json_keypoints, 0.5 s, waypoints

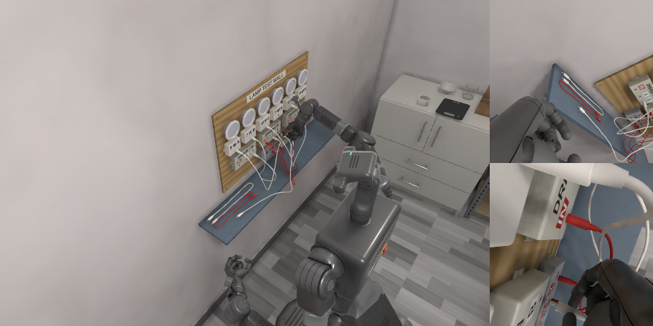R 582 -439 1067, 42 74 -52, 0 -57 -82, 0, tips 18 35 106, 19 55 108, 6 45 62, -10 44 55, -22 42 50. L 314 203 1010, 7 -100 -6, -94 -9 32, 9, tips 18 -30 106, 17 -65 108, 6 -43 74, -10 -40 66, -21 -39 60. Base. Camera -172 703 2149, 49 -54 -68, -77 -64 -5
{"right": {"points": [530.7, -528.6, 1128.7, 581.7, -433.6, 1074.9, 581.7, -445.2, 1058.3], "thumb": [18.5, 34.7, 105.9], "index": [19.4, 54.7, 107.7], "middle": [6.3, 45.1, 62.1], "ring": [-9.8, 43.7, 55.3], "little": [-21.8, 41.9, 50.3]}, "left": {"points": [305.0, 322.0, 1016.9, 299.9, 201.3, 1014.3, 327.5, 203.9, 1004.9], "thumb": [18.0, -29.6, 106.1], "index": [17.5, -64.7, 108.1], "middle": [6.0, -43.2, 73.6], "ring": [-10.0, -40.2, 66.0], "little": [-21.4, -39.3, 59.7]}, "base": [0.0, 0.0, 0.000]}

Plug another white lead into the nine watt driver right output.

{"right": {"points": [531.3, -527.5, 1128.7, 582.4, -432.6, 1074.8, 582.4, -444.1, 1058.4], "thumb": [19.4, 41.5, 102.6], "index": [20.8, 45.6, 101.6], "middle": [6.3, 45.1, 61.9], "ring": [-9.9, 43.9, 55.1], "little": [-21.9, 41.9, 50.5]}, "left": {"points": [305.1, 322.1, 1016.6, 299.9, 201.3, 1014.3, 327.7, 203.9, 1004.7], "thumb": [18.1, -28.9, 106.2], "index": [17.5, -64.9, 107.3], "middle": [5.8, -43.4, 73.9], "ring": [-10.1, -40.4, 66.0], "little": [-21.1, -39.3, 59.7]}, "base": [0.0, 0.1, 0.000]}
